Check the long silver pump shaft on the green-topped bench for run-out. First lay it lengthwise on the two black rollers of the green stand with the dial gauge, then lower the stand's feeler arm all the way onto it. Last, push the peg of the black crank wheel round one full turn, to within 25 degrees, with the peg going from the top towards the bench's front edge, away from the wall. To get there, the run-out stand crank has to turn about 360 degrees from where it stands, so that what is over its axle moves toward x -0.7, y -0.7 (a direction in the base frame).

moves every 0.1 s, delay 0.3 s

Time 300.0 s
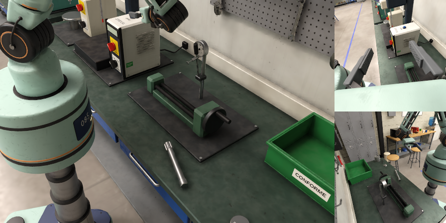C539 R476608525457529586589496546080e446517457

hold
R500504497500497499500
R500510493501492497496
R501517488501486494500
R502522484502482492494
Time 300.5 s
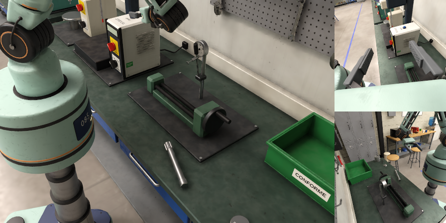C539 R476608525457529586589496546080e446517457

R501526481502480491500
R501527480502479491500
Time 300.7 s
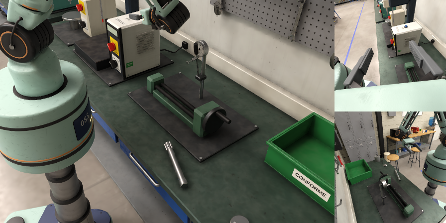C539 R476610524453529583586494550076e448518457

R501528479502478491500
R502528479501478491495
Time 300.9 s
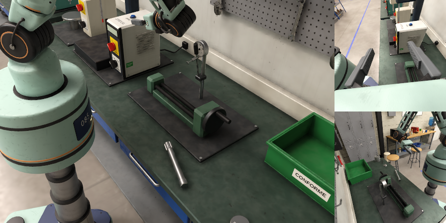C539 R477616520444532577578488562074e455523456

R502528479501478490500
R503528479502478490500
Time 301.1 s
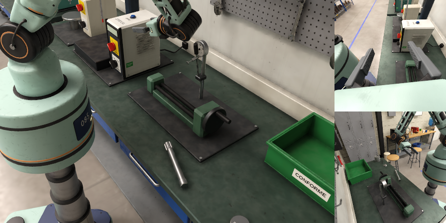C539 R477620517436534569568483571074e460526455

R503528479502478490500
R504528479502479491496
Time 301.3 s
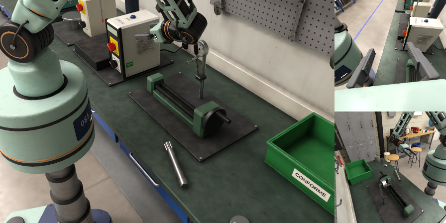C539 R477625513430537561557479579069e464530456

R504528478501479491500
R504528478501478491500
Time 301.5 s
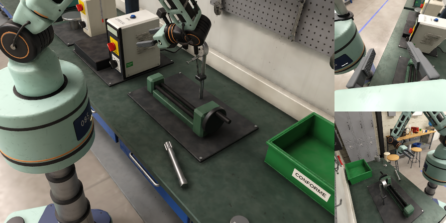C539 R478629510426540554548476584069e465531456

R504528478502478490500
R505529478502478490495
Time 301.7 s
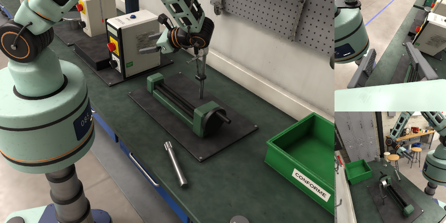C539 R479635505421544542533472590065e470536457

R506529478502478490500
R506529478501478491500
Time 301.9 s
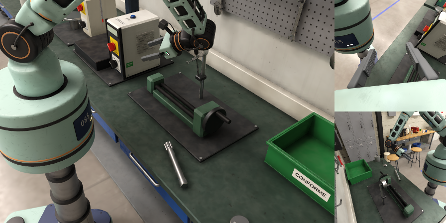C539 R479639503419547535522470593065e471538458

R507528479501478491500
R507528479502479491496
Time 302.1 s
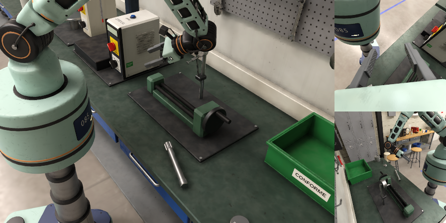C539 R480645498418553522505468595060e474541459

R508528478502479490500
R508528478502478490500
